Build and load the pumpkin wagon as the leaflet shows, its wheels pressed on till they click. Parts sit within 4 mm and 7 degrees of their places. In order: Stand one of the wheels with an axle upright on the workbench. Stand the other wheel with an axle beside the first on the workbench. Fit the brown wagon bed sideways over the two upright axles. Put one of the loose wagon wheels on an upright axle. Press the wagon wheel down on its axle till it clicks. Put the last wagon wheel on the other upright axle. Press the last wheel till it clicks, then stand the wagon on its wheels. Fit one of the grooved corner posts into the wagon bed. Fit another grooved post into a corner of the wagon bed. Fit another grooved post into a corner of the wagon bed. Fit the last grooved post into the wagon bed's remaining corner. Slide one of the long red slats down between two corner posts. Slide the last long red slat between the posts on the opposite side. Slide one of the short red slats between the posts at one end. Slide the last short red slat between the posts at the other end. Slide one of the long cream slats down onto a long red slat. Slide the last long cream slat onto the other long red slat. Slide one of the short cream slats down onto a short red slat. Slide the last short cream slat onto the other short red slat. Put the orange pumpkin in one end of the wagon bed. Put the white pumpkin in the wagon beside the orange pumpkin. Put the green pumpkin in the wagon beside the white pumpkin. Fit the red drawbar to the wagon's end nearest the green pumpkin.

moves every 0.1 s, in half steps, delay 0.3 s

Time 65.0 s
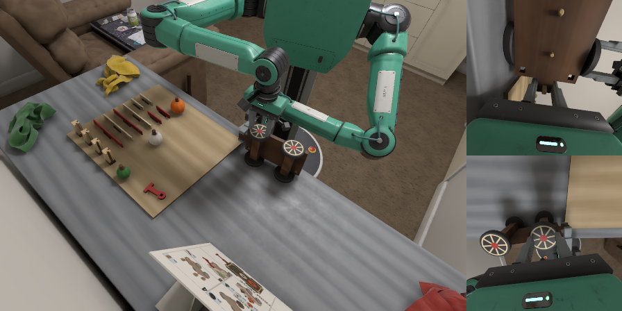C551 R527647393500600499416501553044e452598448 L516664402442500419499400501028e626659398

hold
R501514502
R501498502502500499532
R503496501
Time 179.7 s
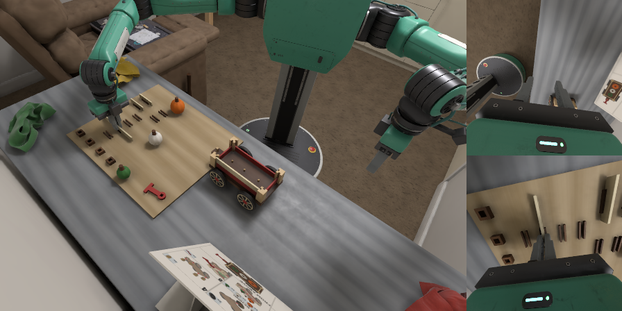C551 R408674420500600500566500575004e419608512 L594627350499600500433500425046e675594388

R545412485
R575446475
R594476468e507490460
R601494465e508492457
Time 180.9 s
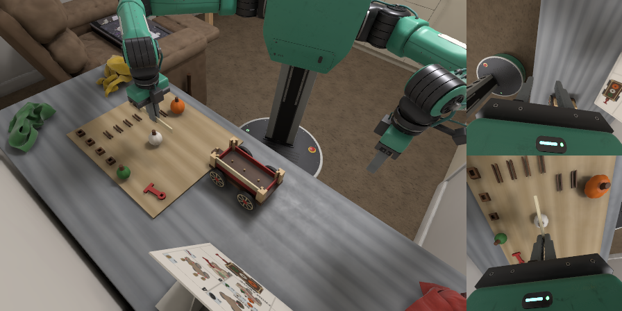C551 R452650404500600500566500575004e424602490 L594627350499600500433500425046e675594388

R604498466500500500500
R601498465
R601498465
R601498465
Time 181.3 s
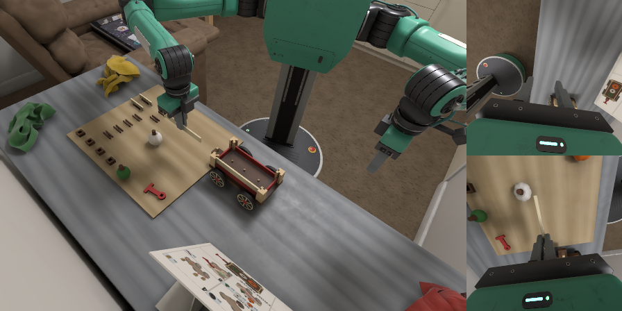C551 R474650395500600500566500575004e431601475 L594627350499600500433500425046e676594388

R603498464
R603498464
R602498467
R598498467
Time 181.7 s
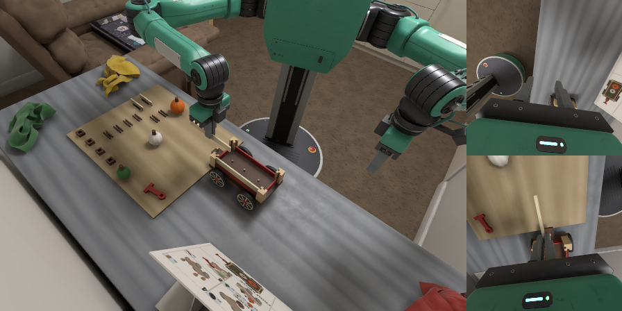C551 R492651388499600500566500575004e438601463 L594627349499600500433500425046e676594388

R592500469e568494439
R570506476
R545510485
R520506494
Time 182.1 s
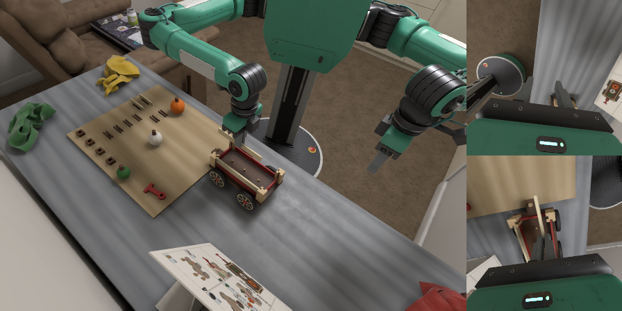C551 R516651380499600500566500575004e455600446 L594627349499600500433500425046e676594388

R506500501
hold
hold
hold
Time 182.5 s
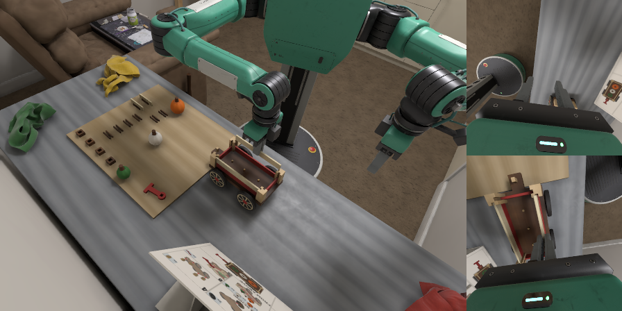C551 R525652376499600500566500575004e460601442 L595627349499600500433500425046e675594388

hold
R498500504
R496500505
hold
R498498504
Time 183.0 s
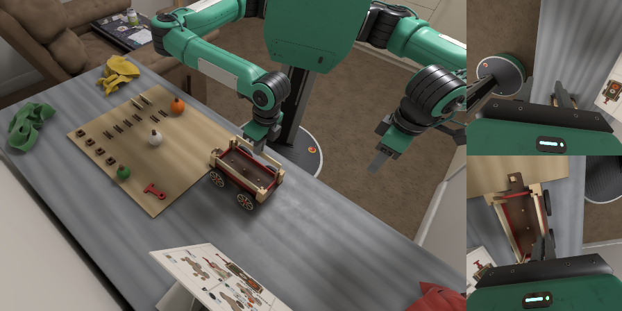C551 R525652376499600500566501575004e459601442 L595627349499600500433500425046e676594388

hold
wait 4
R500506500
R500512500
R499514503
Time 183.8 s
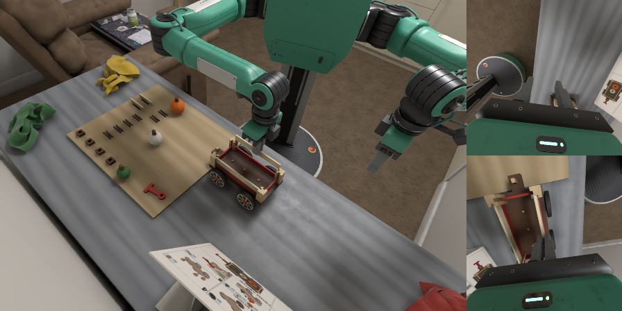C551 R525652377499600500566500575004e459601442 L595627349499600500433500425046e676594388

R499510503
hold
hold
hold
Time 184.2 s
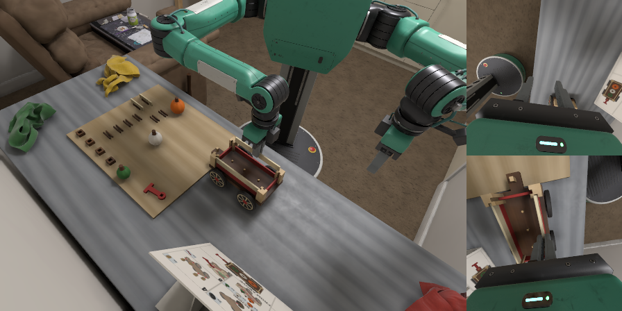C551 R525655377499600500566501575004e459602442 L595627349499600500433500425046e675594388

R499516503
R499532503
R498528504
hold
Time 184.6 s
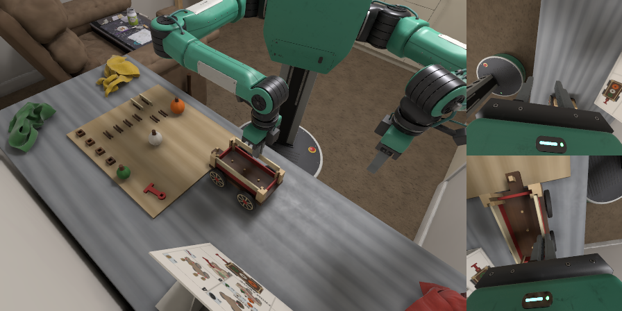C551 R525656377499600500566501575004e459603442 L595627349499600500433500425046e675594388

hold
R499500503
R499500503500502500510
hold
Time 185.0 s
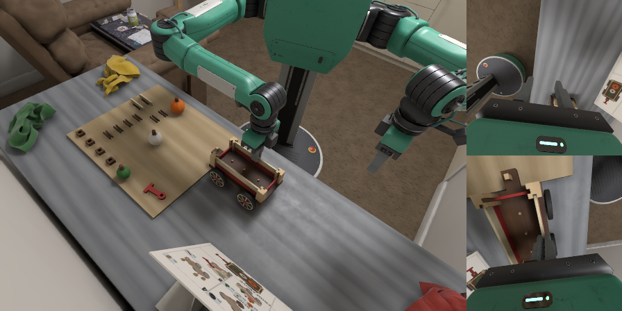C551 R525660377500600500566501575004e459605442 L595627349499600500433500425046e675594388

hold
hold
hold
hold
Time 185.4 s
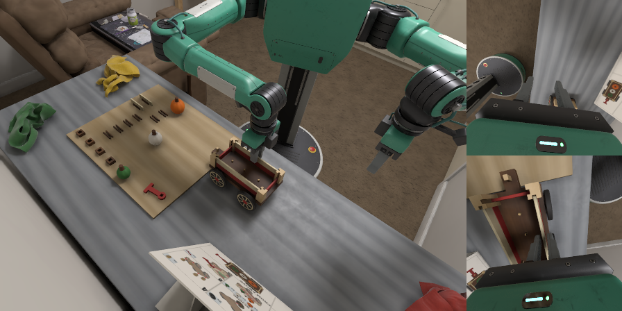C551 R525660377499600500566501575014e459605442 L595627349499600500433500425046e675595388

R497472502
R489448509500500500506
R459454529
R428478551
R412492562
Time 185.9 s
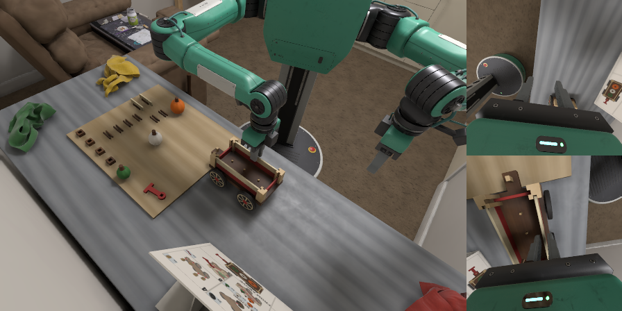C551 R524655377499600500566501575020e458602443 L595627349499600500433500425046e675594388

R408496564
R410500563
R410500563
R411498565
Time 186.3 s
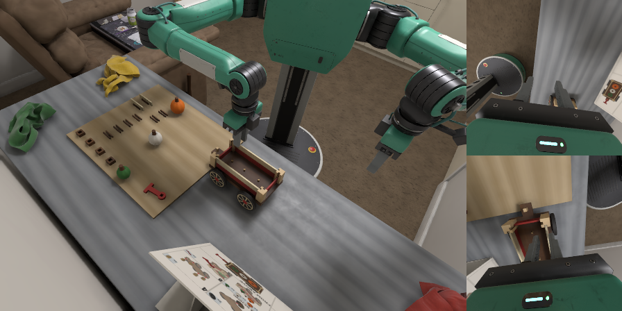C551 R507652389500600499566501575020e444602456 L594627350499600500433500425046e675594388

R411498565
R412500562e454498587
R412500562e458498589
R412498562500498500500e465498589
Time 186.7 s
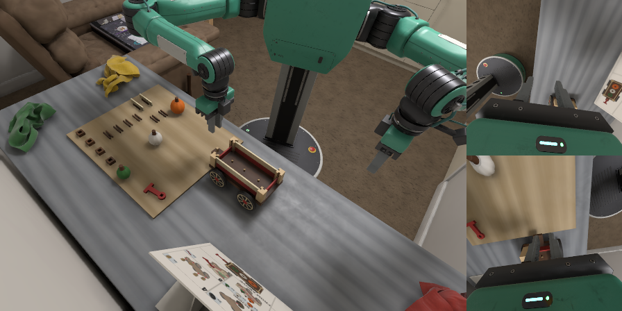C551 R488652402500600500566501575020e431602475 L594627350499600500433500425046e676595388

R412498562
R412498562
R413498564
R413498564
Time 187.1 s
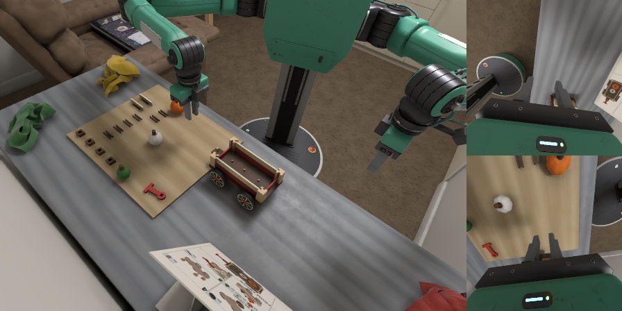C551 R472652413500600499566500575020e424602490 L594627350499600500433500425046e676594388

R412498562
R412498562
R412498562
R412498562
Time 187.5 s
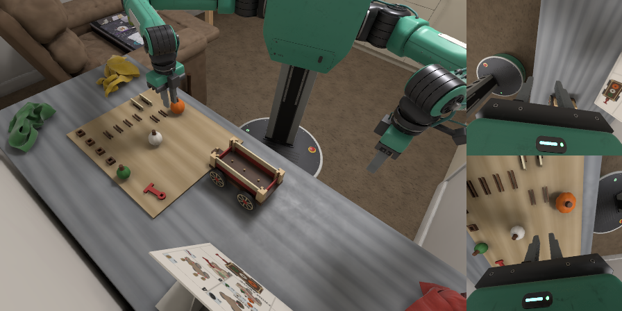C551 R451652428500600500566500575020e419603516 L594627350499600500433500425046e676594388

R412500562
R414510563
R421524558
R442552543
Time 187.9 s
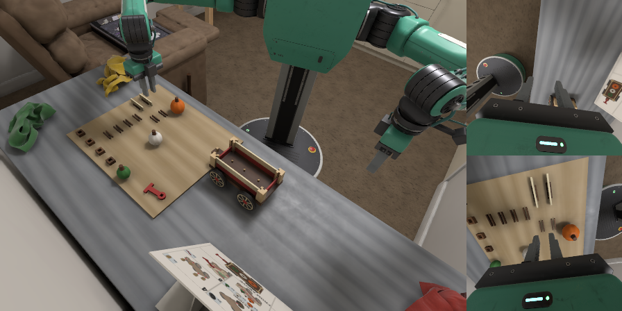C551 R434652440500600500566500575020e419603529 L594627350499600500433500425046e675594388

R466572525
R485570510
R497550502
R503526501
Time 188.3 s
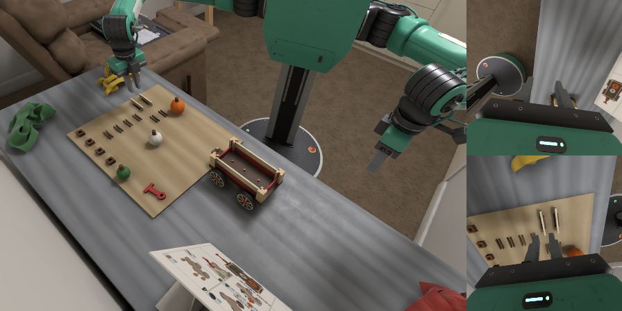C551 R419663451501600500566500575020e421604543 L594627350499600500433500425046e675594388

hold
hold
hold
hold
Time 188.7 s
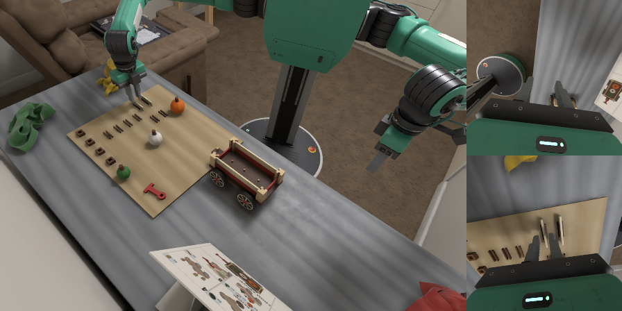C551 R418670451500600500566500575020e421605543 L594627350499600500433500425046e675594388

hold
R504496500
R506496498
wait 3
R501512502
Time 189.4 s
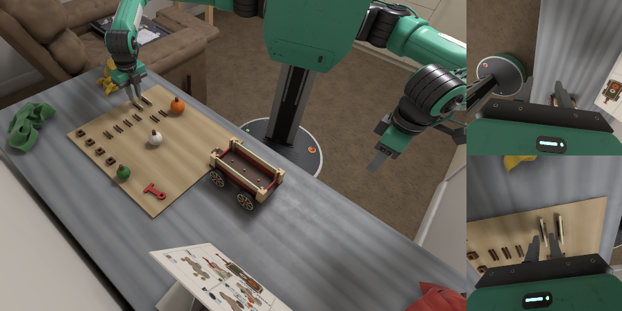C551 R418670450500600500566500575020e421605543 L594627350499600500433500425046e675594388

R503528501
R503534501
R503528501
R501514502
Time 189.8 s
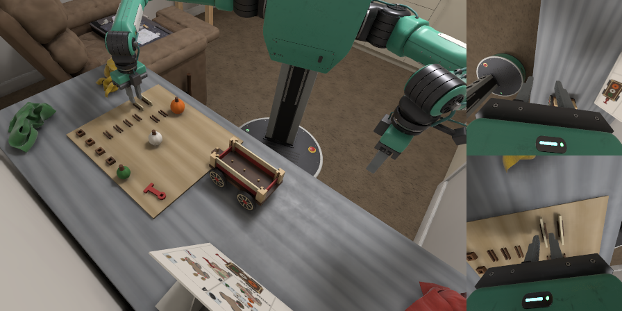C551 R418673450500600500566500575020e421605543 L594627350499600500433500425046e675594388

R501504502
R501498502
R501498502500500500480
hold
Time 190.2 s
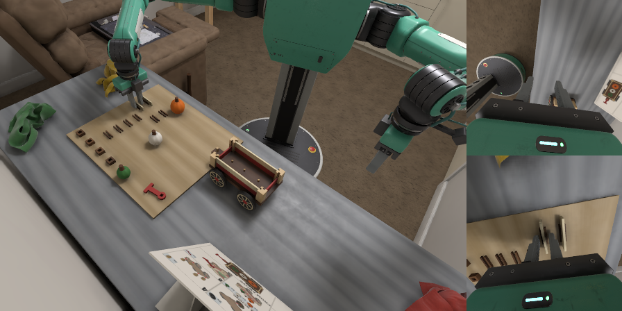C551 R418677450500600500566500575020e421606542 L594627350499600500433500425046e675594388

hold
hold
hold
hold
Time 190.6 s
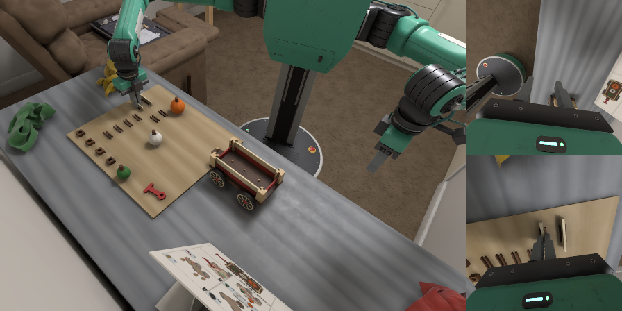C551 R418677450500600500566500575004e421606542 L594627350499600500433500425046e675594388

R503474501
R503448501
R504420502
R507402500500498500500
R522400486500492500500e495484482 Le498500501
R541416468501484502500
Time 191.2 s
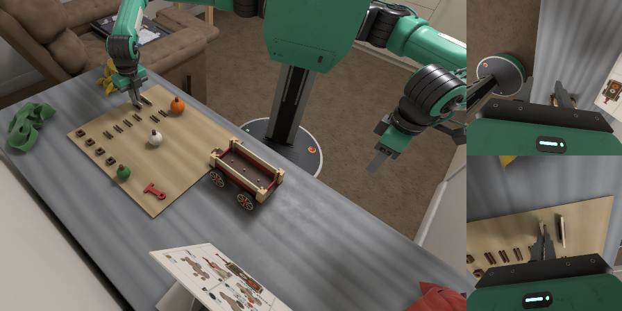C551 R418670450500600500566500575004e421605543 L594627350499600500433500425046e675594388

R563448450501476502500
R578480437500470500500
R587496432500468500500
R589498431500466500500
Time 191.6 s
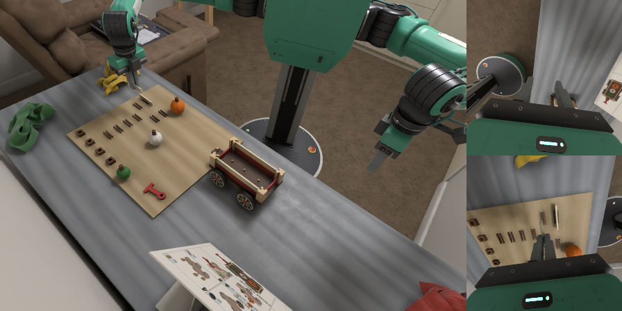C551 R424652446500600500559500580004e420602537 L594627350499600500434500425046e675594388

R587498432500466500500e499498403
R587496432499468498500e505496401
R587498432499468498500e510498401
R587498432500466500500e517500401
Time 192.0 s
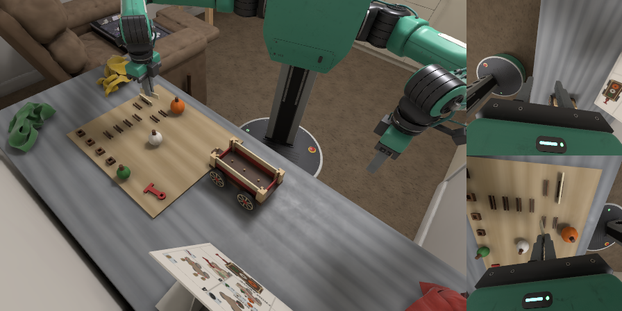C551 R442651431500600500538500592004e419602518 L594627350499600500433500425046e675594388

R587498432500468500500e522500398
R587498432500468500500e527500399
R588498433500468500500e533498400 Le497500499
R587498432497466499500
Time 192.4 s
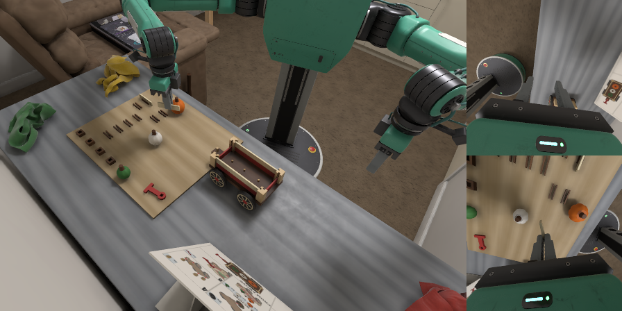C551 R460651416500600501515499599004e422602497 L594627350499600500433500425046e676594388

R587498432497466499500
R585498433500468500500
R585498433500468500500
R585498433500468500500
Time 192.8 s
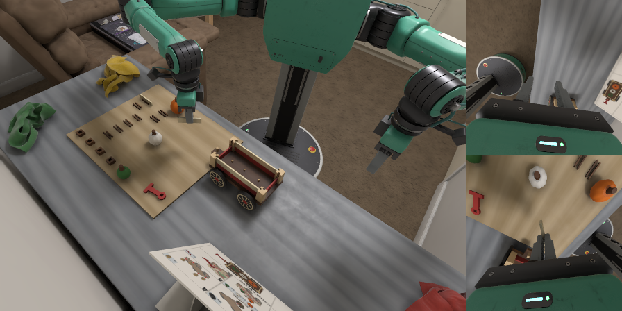C551 R476651403500600501494499600004e427601482 L594627350499600500433500425046e676594388

R585498433497468499500
R585498433497468499500
R585498433499466498500
R585498433500466500500
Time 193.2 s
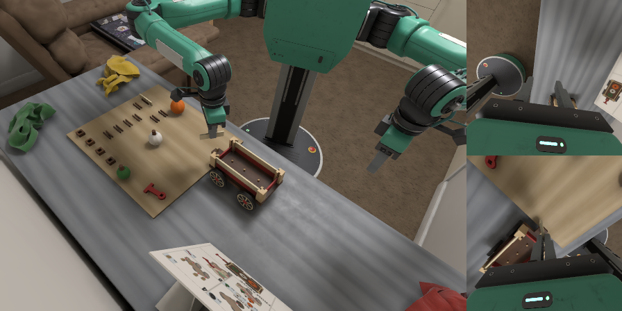C551 R496651386500600502468498595004e443602458 L594627349499600500433500425046e676593388

R584498431498468501500
R584498431498468501500
R584498434497468499500
R577498438497470499500
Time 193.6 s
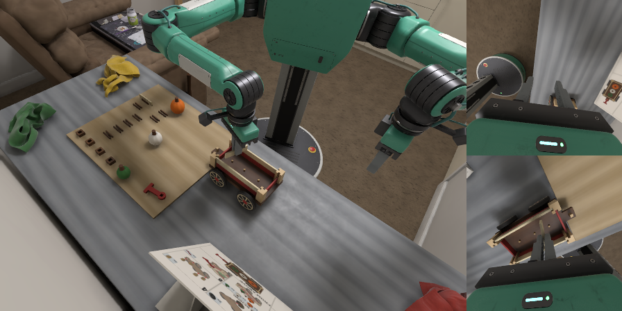C551 R514651371500600502446498584004e460601442 L594627349499600500433500425046e676593388

R558504453497476499500
R536508472497484499500
R514506489
R502502499500498500500
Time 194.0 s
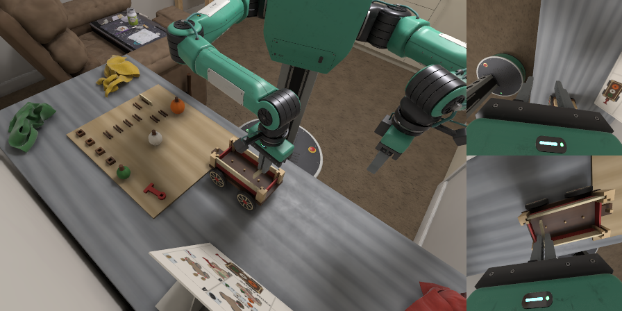C551 R529651358499600501430499571004e475601433 L595627349499600500433500425046e676593388

hold
hold
hold
hold
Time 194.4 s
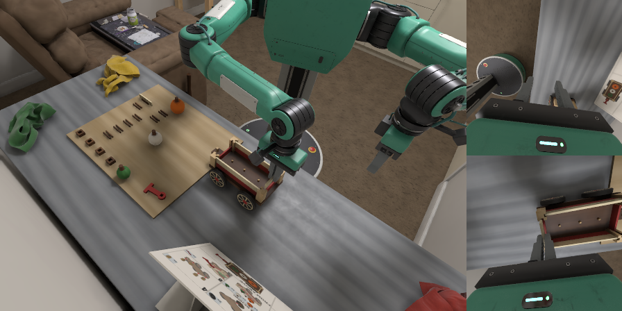C551 R534652354500600501425499566004e481601430 L594627350499600500433500425046e676593388

R495498503
R494498506
R496498505
hold
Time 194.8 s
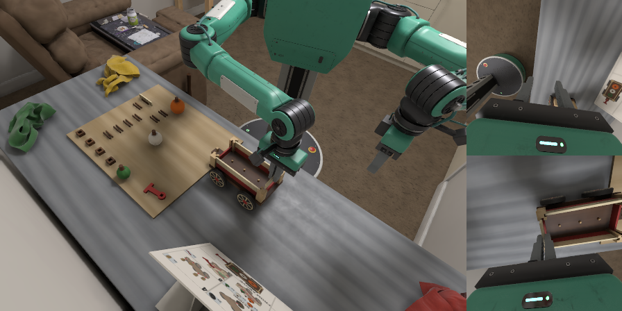C551 R534652354499600501425499566004e481601430 L595627349499600500433500425046e676593388

hold
hold
hold
hold
R499504503
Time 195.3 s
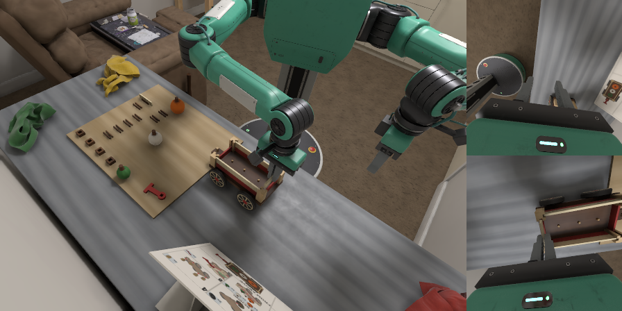C551 R534653354499600501425499566004e480601430 L595627349499600500433500425046e676593388

R499510503499500498500
R499512503
R499508503
hold
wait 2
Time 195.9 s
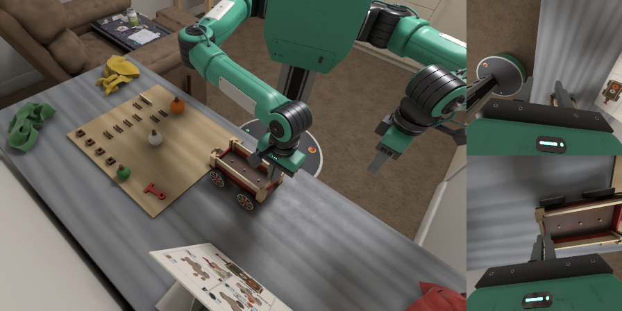C551 R534655354500600501425500566004e480603430 L595627349499600500433500425046e676593388

R499516503
R499532503
R498528504
hold
